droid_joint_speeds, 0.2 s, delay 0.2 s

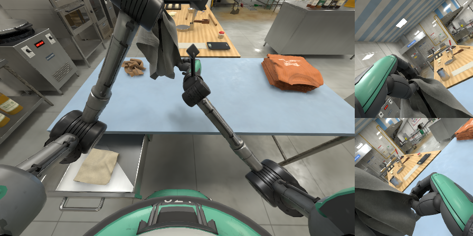R joints 29 12 -39 114 -26 -62 127, 586 -9 1083, 75 63 -21, 64 -77 0, 0, tips 16 44 122, 21 58 125, 4 55 124, -13 53 122, -27 55 109. L joints 58 11 -36 116 -12 -86 38, 581 56 1244, 74 3 -68, -68 -4 -74, 1, tips 16 -43 122, 22 -59 125, 5 -58 125, -13 -54 121, -27 -56 109. Torso joints 287. Base. Head 0 48. Camera 113 0 1333, 61 0 -80, 0 -100 0

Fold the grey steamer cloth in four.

[0.00, 0.00, 0.00, 0.00, 0.00, 0.00, 0.00, 1.00, 0.000, 0.000, 0.000, 0.000, 0.000, 0.000, 0.000, 0.000, 0.000, 0.000, 0.000, 0.000, 0.000, 0.000, 0.000, 0.00, 0.00, 0.00, 0.00, 0.00, 0.00, 0.00, 1.00, 0.000, 0.000, 0.000, 0.000, 0.000, 0.000, 0.000, 0.000, 0.000, 0.000, 0.000, 0.000, 0.000, 0.000, 0.000, 0.000, 0.000, 0.000, 0.00, 0.00, 0.00]
